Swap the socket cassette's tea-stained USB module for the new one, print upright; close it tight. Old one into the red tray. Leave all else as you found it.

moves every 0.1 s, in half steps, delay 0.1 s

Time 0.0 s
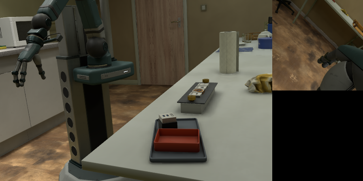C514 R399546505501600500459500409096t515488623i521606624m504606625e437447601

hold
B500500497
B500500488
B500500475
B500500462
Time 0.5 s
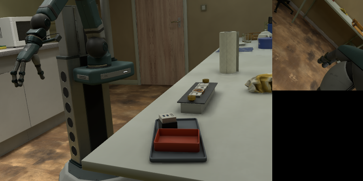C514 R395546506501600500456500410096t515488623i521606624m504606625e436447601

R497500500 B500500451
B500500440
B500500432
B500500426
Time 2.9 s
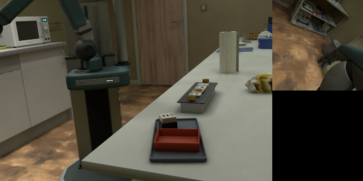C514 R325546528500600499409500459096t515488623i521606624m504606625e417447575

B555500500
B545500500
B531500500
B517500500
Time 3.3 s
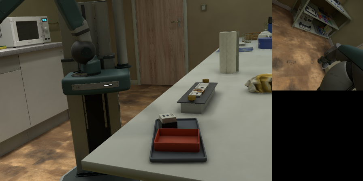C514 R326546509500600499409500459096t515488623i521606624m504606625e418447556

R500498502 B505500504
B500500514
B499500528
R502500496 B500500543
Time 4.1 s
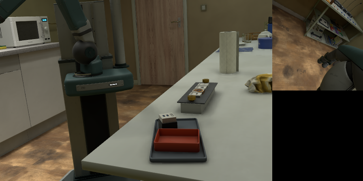C514 R346546483501600499421500439096t515488623i521606624m504606625e424447551

R500500498 B500500579
B500500579
B500500574
B500500567
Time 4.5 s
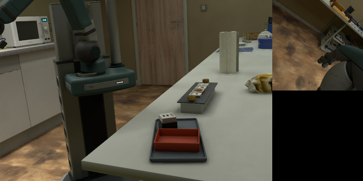C514 R366546467501600499434500425096t515488623i521606624m504606625e430447549

B500500558
B500500547
R500500500 B500500534
R499500502 B500500520
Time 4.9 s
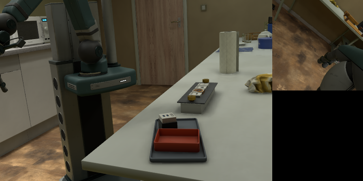C514 R383546458501600499446500416096t515488623i521606624m504606625e435447548

hold
R499500502
hold
hold
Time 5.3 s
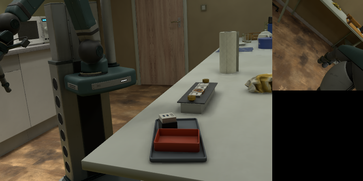C514 R384546458501600500447500415096t515488623i521606624m504606625e435447548

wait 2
Ri499500500m500495500
Ri497500500m500471496
Ri495500500m501446477
Ri495500500m502446460
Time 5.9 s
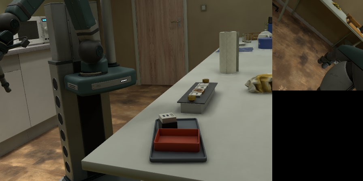C514 R384546458501600500447500415088t515488623i519605624m504577621e435447548

Rm502466454
Rm501488469
Rm500499488
Rm500500496
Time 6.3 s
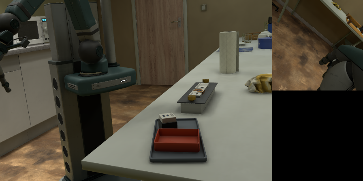C514 R384546458501600500447500415072t515488623i515605624m506544576e435447548

hold
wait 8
R510496495495498504500t500510502i500484502
R525494487489494507500t500512502i500483502
R544490478481490512500t500512501i500485501
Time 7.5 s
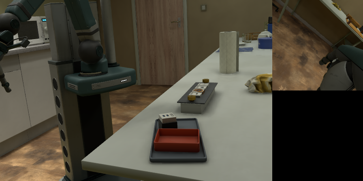C514 R385546457499600497448497415063t515492624i515597625m506544574e436446549

R559488474474486515500t500511500i500490500
R568486472469484516500t500509500i500489500
R570486471469482516500t500510500i500490500
R573488470468482513500t500510500i500496500
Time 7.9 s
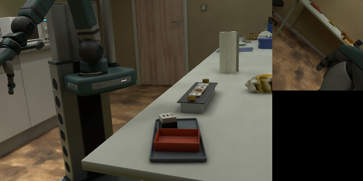C514 R396543451491597478458476413042t515506625i515582626m506544574e440445553

R579488472468482513500t500509500i500497500
R584488472468480510500t500506499i500489498m500499499
R587488475468480510500t500501500i500499500m500499500
R590492477469480509500t500503499i500496499
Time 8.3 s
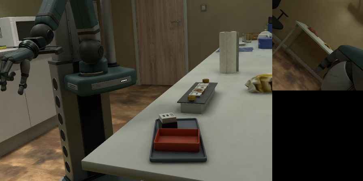C514 R413540444486587453474451417027t515516624i515572625m506543574e442445553

R595492477467478507500t500501500i500505501
R603492480468476506500t500501500
R611494482471474505500
R615496487475474503500
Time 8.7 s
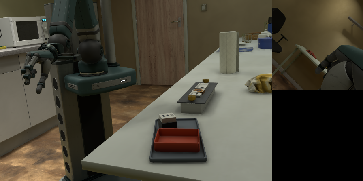C514 R431537440490576435488435425028t515516624i515577626m506543574e444446548

R615498490478474501500
R616500495484474499500
R619502499488474500500
R618504504494474498500
